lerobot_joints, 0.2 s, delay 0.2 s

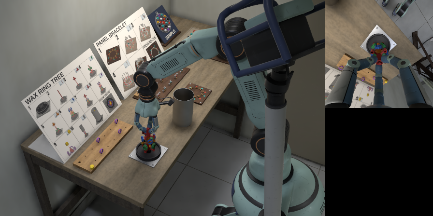R joints -4 10 111 0 50 -92, 409 30 139, -2 1 -100, -9 100 2, 11, tips 0 -12 146, 12 7 146, -12 7 146. Torso joints 228. Base. Camera -63 1022 1186, 29 -70 -65, -92 -39 1
{"j1.pos": -3.6, "j2.pos": 10.4, "j3.pos": 111.1, "j4.pos": 0.4, "j5.pos": 49.8, "j6.pos": -92.1, "grip.pos": 8, "thumb_x.pos": 0.0, "thumb_y.pos": -12.3, "thumb_z.pos": 146.1, "index_x.pos": 12.3, "index_y.pos": 7.2, "index_z.pos": 146.4, "middle_x.pos": -11.7, "middle_y.pos": 6.8, "middle_z.pos": 146.0, "t1.pos": 228.3, "forward.pos": 0.0, "left.pos": 0.0, "turn_left.pos": 0.0}

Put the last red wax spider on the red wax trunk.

{"j1.pos": -3.7, "j2.pos": 10.3, "j3.pos": 111.1, "j4.pos": 0.4, "j5.pos": 49.8, "j6.pos": -92.1, "grip.pos": 7, "thumb_x.pos": 0.0, "thumb_y.pos": -13.4, "thumb_z.pos": 146.1, "index_x.pos": 13.4, "index_y.pos": 8.2, "index_z.pos": 146.4, "middle_x.pos": -12.7, "middle_y.pos": 6.8, "middle_z.pos": 146.0, "t1.pos": 228.3, "forward.pos": 0.0, "left.pos": 0.0, "turn_left.pos": 0.0}
